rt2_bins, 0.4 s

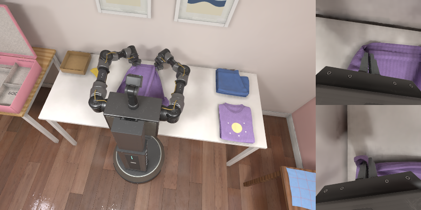R 692 -83 845, 33 16 -93, -82 -44 -37, 4. L 691 126 839, 34 1 -94, -8 -100 -4, 4. Base. Camera -547 -194 2344, 48 3 -88, 13 -99 4

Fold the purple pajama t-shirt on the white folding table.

0 128 134 117 147 141 76 243 128 124 121 124 128 139 255 128 128 128
